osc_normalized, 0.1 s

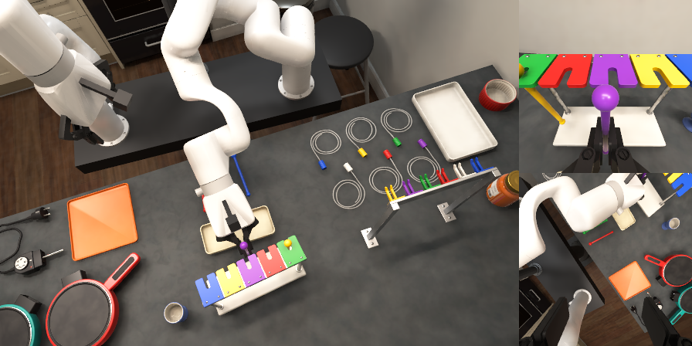R 360 -154 412, 4 10 -99, 86 -50 -2, 89. L 610 41 129, 85 16 -50, 18 -98 0, 6. Camera 822 96 1015, -40 3 -92, 24 97 -8

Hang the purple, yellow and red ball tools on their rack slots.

[0.000, -0.001, 0.000, 0.000, 0.000, 0.000, -1.00, 0.004, -0.009, 0.001, 0.000, 0.000, 0.000, 1.00]
